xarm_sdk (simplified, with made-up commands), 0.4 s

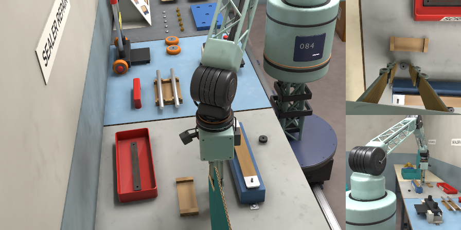R 854 -514 833, 0 0 -100, -100 9 0, 46. Camera 1638 -638 1684, -80 3 -59, 9 99 -8
arm.set_servo_cartesian([854.3, -514.1, 833.0, 179.9, 0.2, -95.3])
arm.set_gripper_position(222)

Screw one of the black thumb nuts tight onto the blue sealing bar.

arm.set_servo_cartesian([854.1, -514.3, 831.2, 180.1, 0.1, -95.3])
arm.set_gripper_position(68)
